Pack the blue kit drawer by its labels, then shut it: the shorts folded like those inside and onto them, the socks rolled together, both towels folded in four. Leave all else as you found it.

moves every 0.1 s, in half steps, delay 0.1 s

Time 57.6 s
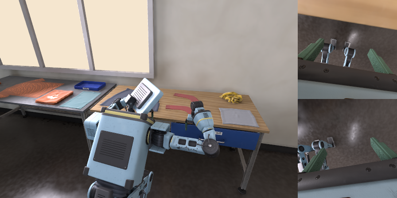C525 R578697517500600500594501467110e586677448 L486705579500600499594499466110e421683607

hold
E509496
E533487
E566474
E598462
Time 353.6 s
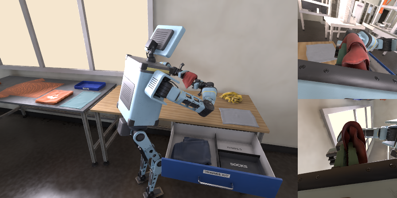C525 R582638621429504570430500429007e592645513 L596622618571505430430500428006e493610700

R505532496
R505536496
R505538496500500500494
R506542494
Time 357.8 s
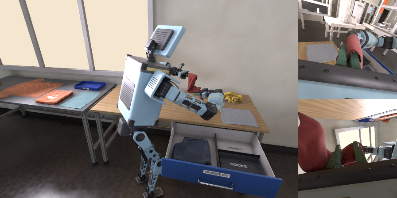C525 R599658603436530571427506432030e594642499 L596622618572505430430500428006e493610700

R519492476482508471507
R520490474483508474500e514454469
R517490475483506474505
R517488475481506473500
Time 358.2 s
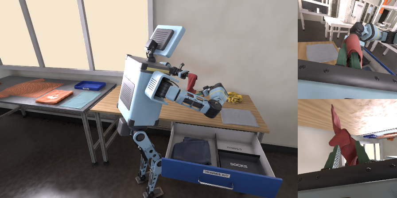C525 R604655596451554568425514435043e597631490 L596622617572505430430500428006e493610700

R516486477481506473506
R516482477482506471500
R514482476482506471506
R513480478483506474500
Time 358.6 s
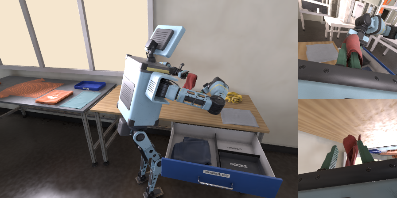C525 R607652591468572562426521436054e599622486 L596622618572505430430500428006e493610700

R510480478483506474505
R509476480481506473500
R511476481481508473506
R510474483484508472500
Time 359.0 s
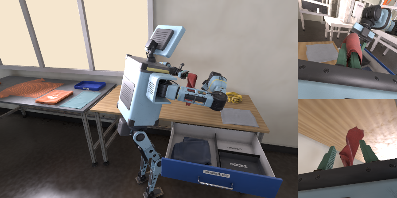C525 R610648587484583553428527436060e600615485 L596622617572505430430500428006e493610700

R507474483484506472505
R506472485481506473500
R505472487482506476505
R504472489484506477500
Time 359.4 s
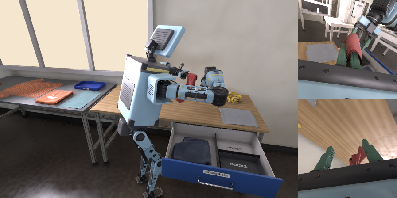C525 R612641583508591541431534436076e601606486 L596622617572505430430500428006e493610700

R502472492485506475504e503462518
R501474494485504478500e503462518
R501476494486504480504
R500480496488504481500
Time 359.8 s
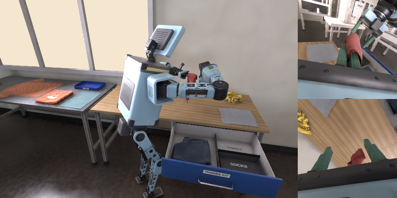C525 R612635581525592530435539435084e602599490 L596622617572505430430500428006e493610700

R502478497489504482503
R502482497488504484500
R501482498490504485500
R500484500492504486500
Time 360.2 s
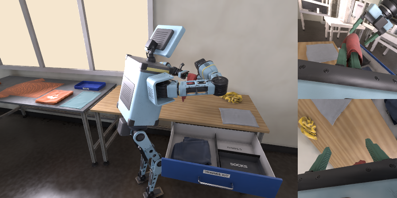C525 R613631580538590521438542433087e602594495 L596622617572505430430500428006e493610700

R500486500493502489504
R500488500493502492500
R500490500493502492500
R499494502
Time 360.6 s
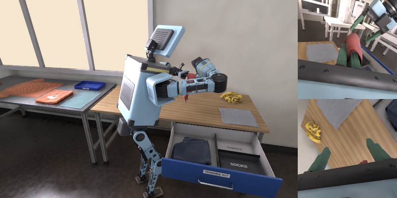C525 R612628580546588515441543432091e602591498 L596622617572505430430500428006e493610700

R500498500
hold
hold
hold
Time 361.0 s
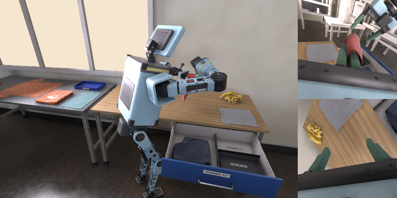C525 R612627580547587514441543432091e602591499 L596622617572505430430500428006e493610700

hold
hold
hold
hold
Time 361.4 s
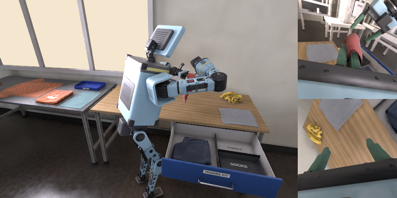C525 R612627580547587514441543432091e602591499 L596622618572505430430500428006e493610700

hold
hold
hold
hold
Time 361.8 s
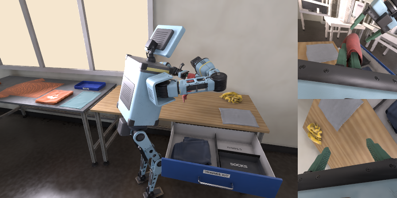C525 R612627580547587514441543432091e602591499 L596622618572505430430500428006e493610700

hold
hold
hold
hold
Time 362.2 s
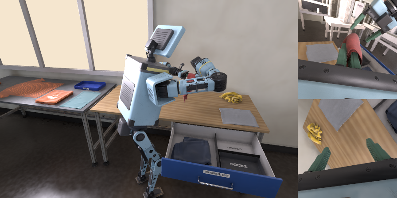C525 R612627580547587514441543432091e602591499 L596622617572505430430500428006e493610700

hold
hold
hold
hold
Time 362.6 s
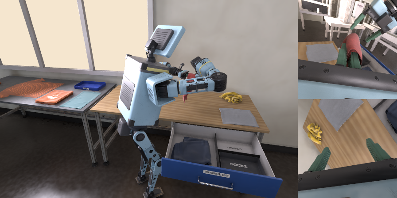C525 R612627580547587514441543432091e602591499 L596622617572505430430500428006e493610700

hold
hold
hold
hold
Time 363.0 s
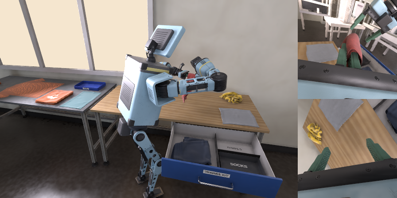C525 R612627580547587514441543432091e602591499 L596622617572505430430500428006e493610700

hold
hold
hold
hold
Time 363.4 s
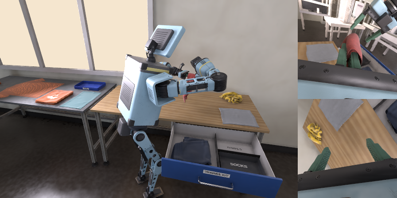C525 R612627580547587514441543432091e602591499 L596622617572505430430500428006e493610700

hold
hold
hold
hold
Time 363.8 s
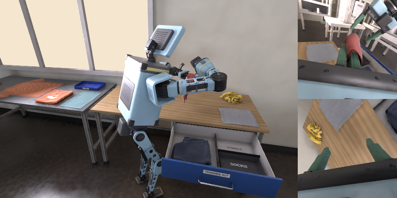C525 R612627580547587514441543432091e602591499 L596622617572505430430500428006e493610700

hold
hold
L500500500492500509500
L500500500483498518500
L500500500475498523500
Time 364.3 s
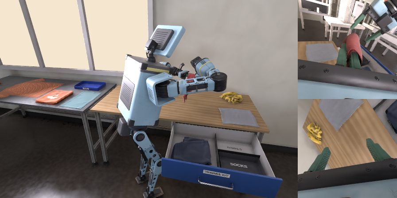C525 R612627580547587514441543432091e602591499 L596622618571505430431494428006e494609700

L500502500471498530500
L500500500465498535500
L500498500458496540500
L500500500452496546500
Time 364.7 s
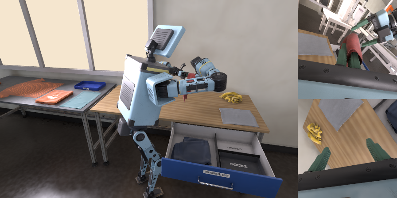C525 R612627580547587514441543432091e602591499 L596622617572505430437461433006e494608700

L500500500450496550500
L500500500450496550500
L500500500449498551500
L500500500449498551500
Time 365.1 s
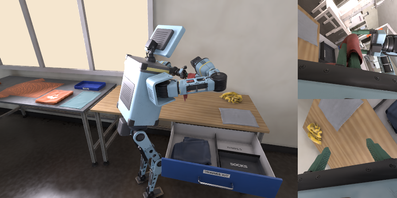C525 R612627580547587514441543432091e602591499 L596622618572505430458423451006e494605700

L500500500449496551500
L498502499449496551500
L498498499448496549500
L500500500448496549500
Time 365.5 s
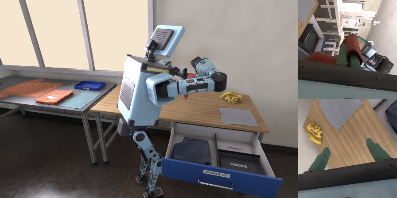C525 R612627580547587514441543432091e602591499 L596622617571505430499400492006e496599699

L500500500449496551500
L500500500449496551500e507472495
L500500500449496551500
L500500500449496551490
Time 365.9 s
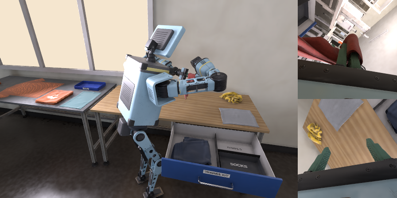C525 R613627580547587514441543432091e602591499 L596622617571505430536412531006e497593698

L500498500447496550500
L500500500447496550500
L502500501449496551500e506482494
L500500500449496551500
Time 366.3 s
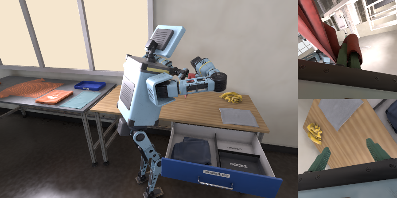C525 R612627580547587514441543432091e602591499 L596622617571504430560445558005e498592698

L500500500447496550500
L500502500447496550500
L500498500449498551500e506482494
L500500500451498548500
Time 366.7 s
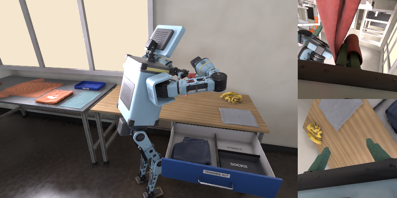C525 R612627580547587514441543432091e602591499 L596622618571504430570497571005e498590697

L500500500456496544500e500502500
L500502500462496538500e494514506
L500500500467498532500
L500500500473498526500
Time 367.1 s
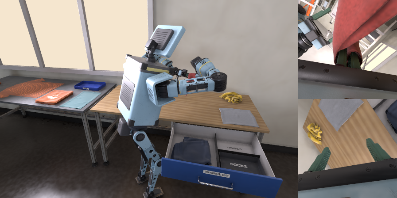C525 R612627580547587514441543432091e602591499 L596622617571504430562543566005e499589697

L500498500482498519500
L500500500488500512500
hold
hold
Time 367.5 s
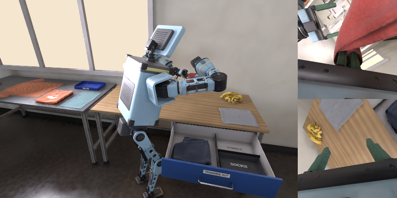C525 R612627580547587514441543432091e602591499 L596622617571504430554561558005e499589697

hold
hold
hold
hold
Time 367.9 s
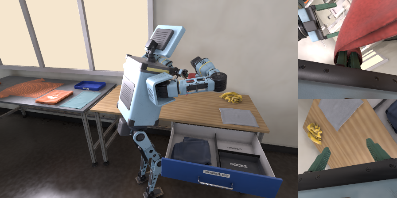C525 R612627580547587514441543432091e602591499 L596622617571504430554561558005e499589697

hold
hold
hold
hold
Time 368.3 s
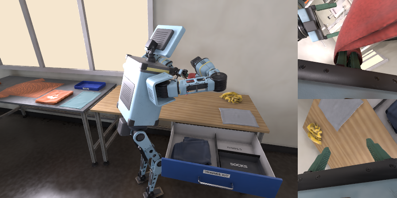C525 R612627580547587514441543432091e602591499 L596622617571504430554561558005e499589697

hold
hold
hold
hold
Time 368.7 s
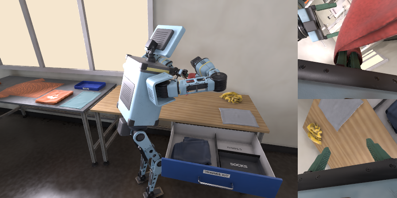C525 R612627580547587514441543432091e602591499 L596622617571504430554561558005e499589697

hold
hold
hold
L502500501499498502500
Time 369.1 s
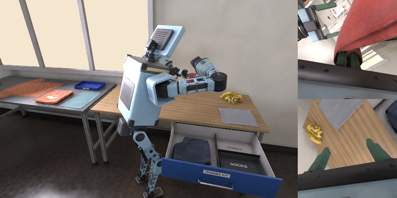C525 R612627580547587514441543432091e602591499 L596622617571504430554561558005e499589697

L504500505498496503500
L506500506498494503500
L508502507497494505500
L508502507496494507500
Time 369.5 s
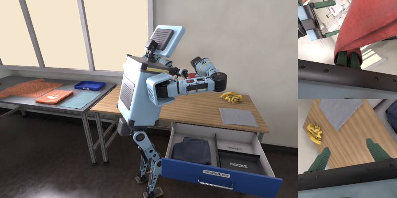C525 R612627580547587514441543432091e602591499 L597622618573505432551563559005e498589697

L509502508496492507500e500498500
L509504508495490509500e505492496
L509506508494490510500
L511506509492488514500
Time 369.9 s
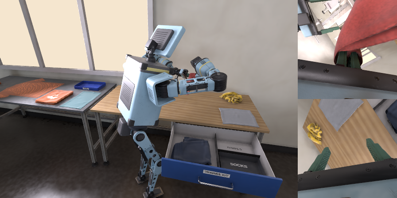C525 R612627580547587514441543432091e602591499 L599623620576506436544567559005e499589697

L511510509488488516500
L510510511484486519500
L510514511481484524500
L508516509475484532500
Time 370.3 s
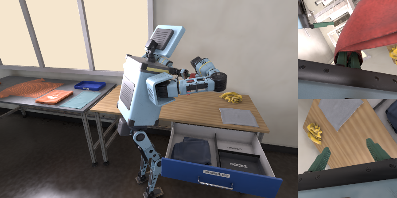C525 R613627580547587514441543432091e602591499 L602625622582511443528579555005e500586695

L507518508466482538500
L503520506458482545500
L501520503450484550500
L498518499444486553500e497516505
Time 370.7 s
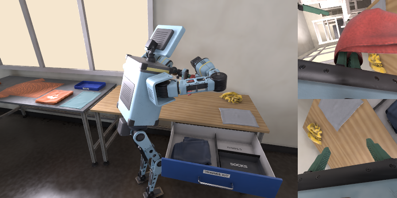C525 R613627580547587514441543432091e602591499 L603629624583522449495595532005e501585695

L496516495441486554500e495530509
L493514492439488553500
L492512490440490548500
L490510489442492545500
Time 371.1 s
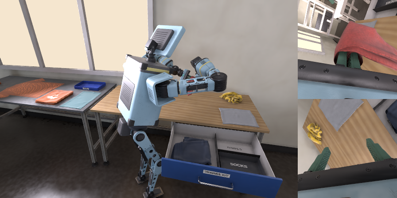C525 R612627580547587514441543432091e602591499 L602633622578530445456589486005e500591697

L489506487444492541500
L490502485449494535500
L490500485457494530500
L490500485462494526500
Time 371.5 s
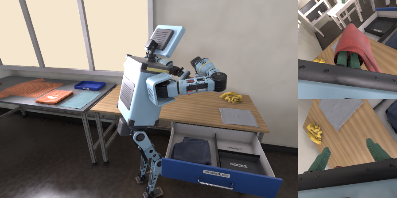C525 R612627580547587514441543432091e602591499 L599634619572528437435559452005e499598698

L490498485466496522500
L489494487471498518500
L491492488477498516500
L492492486480496514500
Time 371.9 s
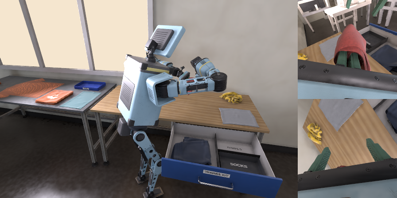C525 R612627580547587514441543432091e602591499 L597633616570523432429534438005e498602698

L494490487485496510500
L496490491489498507500
L497490494490498506500
L497492494493498505500
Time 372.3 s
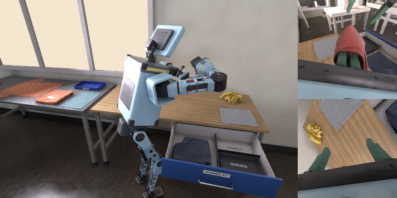C525 R612627580547587514441543432091e602591499 L596631614570521431428522434005e498603698

L498496496
L499498497497500501500
L498500499497500501500
L500500500
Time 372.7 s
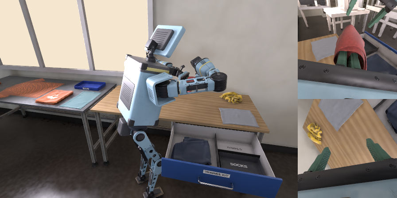C525 R612627580547587514441543432091e602591499 L596630613570520431429519433005e498603698

hold
hold
hold
hold
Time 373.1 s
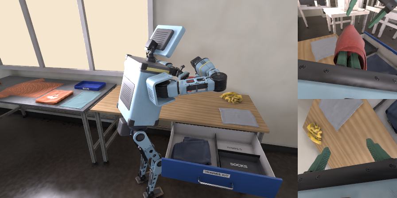C525 R612627580547587514441543432091e602591499 L596630613570520431429519433005e498604698

hold
hold
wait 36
L500500500490498508500
L500500500483494518500
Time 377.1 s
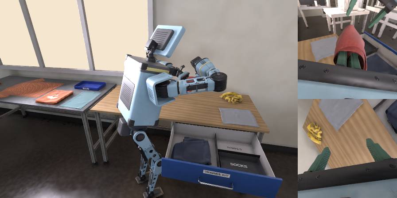C525 R612627580547587514441543432091e602591499 L596630613570520431429518432005e498604698

L500500500475492527500
L500500500467492532500
L500500500461490540500
L500500500455486546500
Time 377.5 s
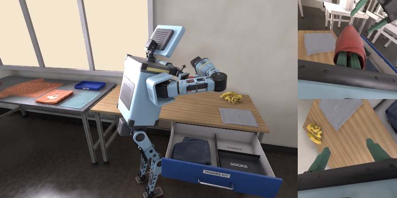C525 R612627580547587514441543432091e602591499 L596630613570520431432487428005e498603698

L500500500454486547500
L500500500452486546500
L500500500451486548500
L500500500451486548500
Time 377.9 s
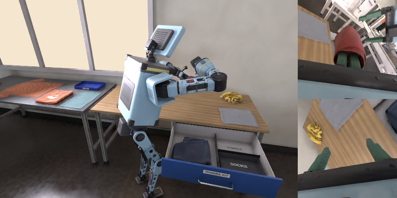C525 R612627580547587514441543432091e602591499 L596630613570520431453440435005e498603698

L500500500451486548500
L500500500451486548500
L500500500451486548500
L500500500453486549500
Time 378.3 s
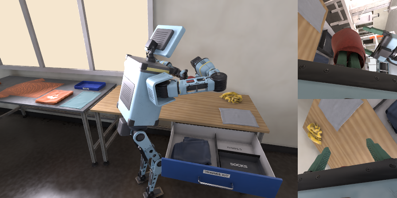C525 R612627580547587514441543432091e602591499 L596630613570520431487409461005e498604698

L500500500453486549500
L500500500451486548500
L500500500451486548500
L499500502451486548500
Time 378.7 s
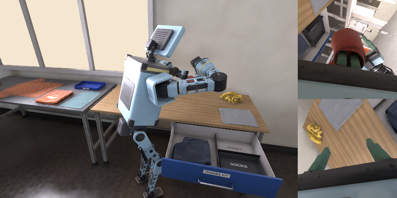C525 R612627580547587514441543432091e602591499 L596630613570520431521403493005e498603698

L500500500451486548500
L500498500451486548500
L500498500454486547500
L500500500455486546500
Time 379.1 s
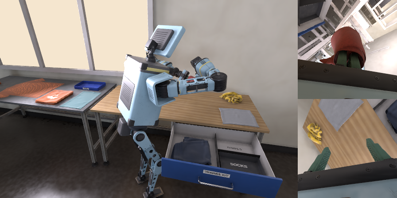C525 R612627580547587514441543432091e602591499 L596630613570520431556426536005e498602698

L500502500458488540500
L500500500464490534500e495522501
L500500500473492526500
L500500500482494519500
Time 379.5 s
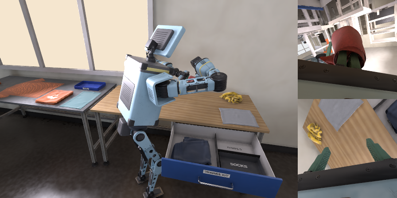C525 R612627580547587514441543432091e602591499 L596630613570519431569456557005e498605698

L500500500488496512500
hold
L500500500
hold
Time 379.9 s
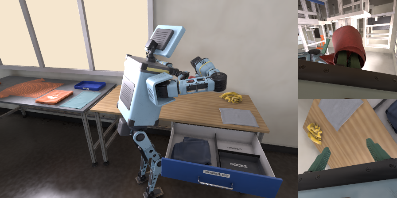C525 R612627580547587514441543432091e602591499 L596630613570519431571468563005e498603698

hold
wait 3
Le496520502
Le496520502
hold
